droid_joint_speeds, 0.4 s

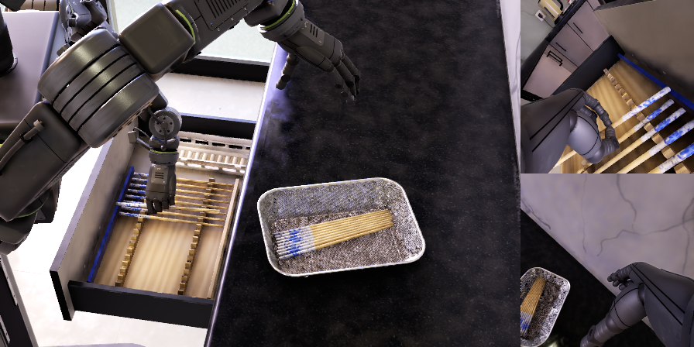R joints 147 16 -121 96 -73 71 -102, 509 -34 659, -1 0 -100, 98 -17 -1, 81, tips 13 -10 103, 18 89 104, 3 90 105, -11 90 102, -24 88 86. L joints -2 64 -53 97 -87 41 82, 224 282 61, 1 5 -100, 19 98 5, 0, tips 16 -31 90, 17 -45 92, 6 -38 53, -9 -35 48, -18 -35 43. Torso joints 788. Base. Camera 371 -892 1362, 5 70 -71, 100 -6 1

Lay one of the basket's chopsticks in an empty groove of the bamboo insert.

[0.00, 0.00, 0.00, 0.00, 0.00, 0.00, 0.00, 0.00, 0.000, 0.000, 0.000, 0.000, 0.000, 0.000, 0.000, 0.000, 0.000, 0.000, 0.000, 0.000, 0.000, 0.000, 0.000, 0.07, -0.10, -0.03, -0.11, -0.03, 0.10, 0.06, 1.00, 0.000, 0.000, 0.000, 0.000, 0.000, 0.000, 0.000, 0.000, 0.000, 0.000, 0.000, 0.000, 0.000, 0.000, 0.000, 0.000, 0.000, 0.000, 0.000]
